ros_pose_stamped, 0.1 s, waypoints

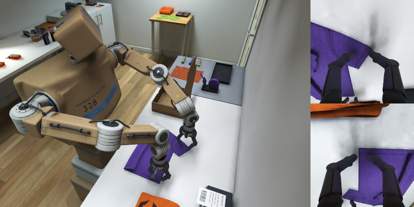R 448 -75 30, 0 0 -100, -100 -2 0, 22, tips 0 -21 146, 0 18 146. L 506 168 28, 0 0 -100, 100 1 0, 29, tips 0 24 146, 0 -22 147. Base. Camera 651 -564 947, -32 69 -64, 91 42 0
right_pose: {position: {x: 0.4480, y: -0.0745, z: 0.0297}, orientation: {x: 0.714, y: -0.700, z: 0.001, w: 0.002}}
right_gripper: {position: 0.0224}
right_thumb: {thumb_x: 0.0000, thumb_y: -0.0206, thumb_z: 0.1457}
right_index: {index_x: 0.0000, index_y: 0.0184, index_z: 0.1459}
left_pose: {position: {x: 0.5063, y: 0.1675, z: 0.0281}, orientation: {x: 0.703, y: 0.711, z: -0.001, w: 0.001}}
left_gripper: {position: 0.0294}
left_thumb: {thumb_x: 0.0000, thumb_y: 0.0235, thumb_z: 0.1464}
left_index: {index_x: 0.0000, index_y: -0.0225, index_z: 0.1465}
base: {forward: 0.0000, left: 0.0000, turn_left: 0.000}

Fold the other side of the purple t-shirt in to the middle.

right_pose: {position: {x: 0.4486, y: -0.0738, z: 0.0282}, orientation: {x: 0.709, y: -0.706, z: 0.000, w: 0.001}}
right_gripper: {position: 0.0054}
right_thumb: {thumb_x: 0.0000, thumb_y: -0.0160, thumb_z: 0.1441}
right_index: {index_x: 0.0000, index_y: 0.0112, index_z: 0.1432}
left_pose: {position: {x: 0.5074, y: 0.1679, z: 0.0266}, orientation: {x: 0.701, y: 0.713, z: -0.001, w: 0.001}}
left_thumb: {thumb_x: 0.0000, thumb_y: 0.0240, thumb_z: 0.1465}
left_index: {index_x: 0.0000, index_y: -0.0229, index_z: 0.1466}
base: {forward: 0.0005, left: 0.0000, turn_left: 0.000}
